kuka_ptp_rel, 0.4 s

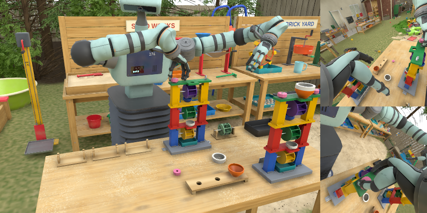R joints 101 41 -63 104 137 -78 -3, 378 57 330, 0 0 -100, -33 94 0, 43, tips 32 11 103, 18 66 106, 3 67 105. L joints 68 97 -42 92 163 -86 16, 473 330 383, -27 -42 -87, -84 54 0, 81, tips 13 10 103, 18 -89 104, 3 -90 105. Torso joints 199. Base. Camera 1275 -373 594, -87 34 -37, 36 93 1

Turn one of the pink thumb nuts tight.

R: PTP_REL {A1 -1.27, A2 2.20, A3 1.26, A4 2.86, A5 2.81, A6 -2.17, A7 -2.58}
R: GRIP(13.5)
R: SET_thumb({thumb_x -4.9, thumb_y 0.1, thumb_z -0.6})
L: PTP_REL {A1 0.00, A2 0.25, A3 0.08, A4 0.44, A5 -0.04, A6 0.23, A7 0.12}
